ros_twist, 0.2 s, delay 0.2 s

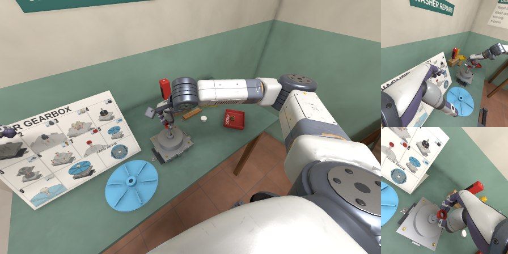R 516 -144 172, 0 0 -100, 98 18 0, 22, tips 15 29 124, 23 65 125, 6 65 125, -11 43 56, -22 42 51. L 479 279 328, -32 -66 -68, -87 49 -7, 96, tips 15 12 123, 21 -104 125, 4 -106 125, -13 -107 122, -28 -104 102. Base. Head -28 48. Camera 119 -37 600, 59 -31 -74, -47 -88 0

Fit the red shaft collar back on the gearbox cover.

right_twist: {linear: {x: -0.006, y: -0.002, z: -0.021}, angular: {x: 0.00, y: 0.00, z: 0.00}}
right_gripper: {position: 0.007}
right_thumb: {thumb_x: 0.000, thumb_y: 0.000, thumb_z: 0.000}
right_index: {index_x: 0.000, index_y: 0.000, index_z: 0.000}
right_middle: {middle_x: 0.000, middle_y: 0.000, middle_z: 0.000}
right_ring: {ring_x: 0.000, ring_y: 0.000, ring_z: 0.000}
right_little: {little_x: 0.000, little_y: 0.000, little_z: 0.000}
left_twist: {linear: {x: 0.000, y: 0.000, z: 0.000}, angular: {x: 0.00, y: 0.00, z: 0.00}}
left_gripper: {position: 0.096}
left_thumb: {thumb_x: 0.000, thumb_y: 0.000, thumb_z: 0.000}
left_index: {index_x: 0.000, index_y: 0.000, index_z: 0.000}
left_middle: {middle_x: 0.000, middle_y: 0.000, middle_z: 0.000}
left_ring: {ring_x: 0.000, ring_y: 0.000, ring_z: 0.000}
left_little: {little_x: 0.000, little_y: 0.000, little_z: 0.000}
cmd_vel: {linear: {x: 0.000, y: 0.000}, angular: {z: 0.00}}
head: {pan: 0.00, tilt: 0.00}
